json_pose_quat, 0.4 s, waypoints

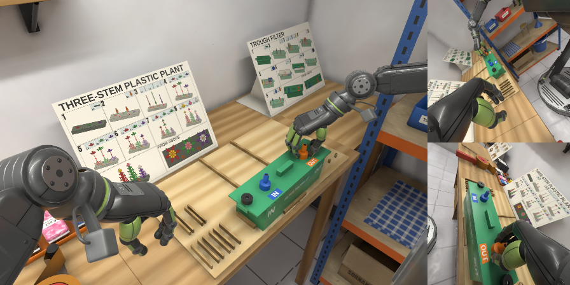R 408 -309 110, 0 0 -100, 63 78 0, 19, tips 16 31 124, 21 65 125, 4 66 125, -12 63 121, -27 65 109. L 388 183 201, -1 0 -100, -1 100 0, 20, tips 15 -30 124, 24 -64 126, 6 -65 126, -10 -40 66, -21 -39 60. Base. Camera 110 300 614, 59 -54 -60, -67 -74 0
{"right": {"position": [0.408, -0.309, 0.110], "rotation": [0.001, 0.333, 0.943, 0.000], "gripper": 0.019, "thumb": [0.016, 0.031, 0.124], "index": [0.021, 0.065, 0.125], "middle": [0.004, 0.066, 0.125], "ring": [-0.012, 0.063, 0.121], "little": [-0.027, 0.065, 0.109]}, "left": {"position": [0.388, 0.183, 0.201], "rotation": [0.003, 0.003, -1.000, 0.001], "gripper": 0.020, "thumb": [0.015, -0.030, 0.124], "index": [0.024, -0.064, 0.126], "middle": [0.006, -0.065, 0.126], "ring": [-0.010, -0.040, 0.066], "little": [-0.021, -0.039, 0.060]}, "base": [0.000, 0.000, 0.000]}

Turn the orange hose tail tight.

{"right": {"position": [0.409, -0.308, 0.109], "rotation": [-0.002, 0.505, 0.863, -0.001], "gripper": 0.004, "thumb": [0.017, 0.051, 0.117], "index": [0.021, 0.053, 0.122], "middle": [0.005, 0.058, 0.123], "ring": [-0.012, 0.060, 0.121], "little": [-0.027, 0.064, 0.109]}, "left": {"thumb": [0.015, -0.029, 0.124], "index": [0.024, -0.063, 0.126]}}
